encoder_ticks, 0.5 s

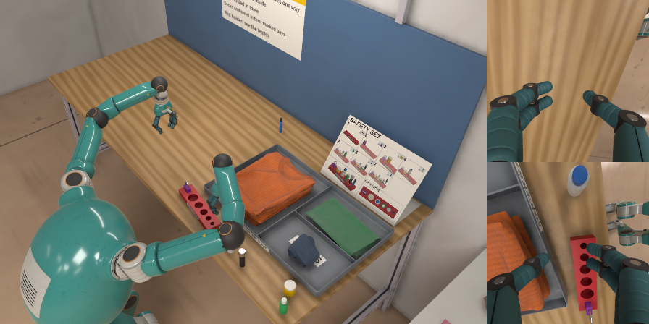R joints 134 69 -81 100 -68 95 74, 505 -158 139, -1 2 -100, -98 22 2, 51, tips 0 -35 145, 12 33 147, -12 33 147. L joints 127 78 -72 72 -80 109 -149, 580 364 181, 0 0 -100, -99 -11 0, 42, tips 0 30 146, 12 -29 147, -12 -29 147. Torso joints 339. Base. Camera -203 -1139 1488, 47 57 -68, 77 -64 -1
3573,2829,1126,3188,1273,3126,2895,51,0,-35,145,12,33,147,-12,33,147,3488,2933,1230,2864,1142,3288,350,42,0,30,146,12,-29,147,-12,-29,147,339,0,0,2048

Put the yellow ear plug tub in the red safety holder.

3529,2984,1141,3205,1253,3154,2777,52,0,-35,146,12,34,147,-12,34,147,3488,2933,1229,2864,1142,3288,350,42,0,29,146,12,-29,146,-12,-29,147,339,0,0,2048
